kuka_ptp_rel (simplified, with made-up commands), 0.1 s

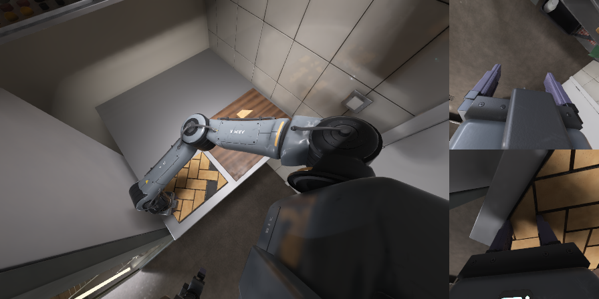R joints 67 1 -106 68 -67 -16 -43, 434 23 38, 0 0 -100, 35 -94 0, 51. L joints -46 1 -4 129 17 -83 -13, 170 250 37, 0 0 -100, 0 -100 0, 94. Torso joints 614. Base. Head -64 67. Camera 185 -52 843, 17 -35 -92, -90 -43 0

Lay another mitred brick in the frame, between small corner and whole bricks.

R: PTP_REL {A1 -0.04, A2 -0.20, A3 -0.01, A4 -0.41, A5 -0.16, A6 0.27, A7 -0.14}
R: GRIP(68.6)
